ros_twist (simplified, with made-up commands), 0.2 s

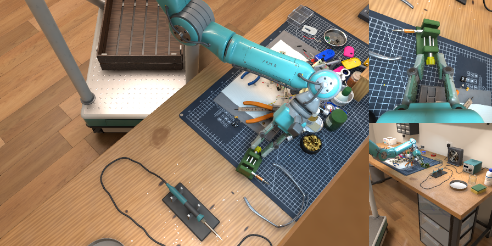R 789 448 32, 45 -60 -66, -51 -78 36, 24. Camera 1132 247 858, -45 -1 -89, -1 100 -1

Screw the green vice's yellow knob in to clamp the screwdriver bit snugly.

twist: {linear: {x: 0.001, y: 0.004, z: 0.000}, angular: {x: -0.49, y: 0.31, z: 0.02}}
gripper: {position: 0.012}
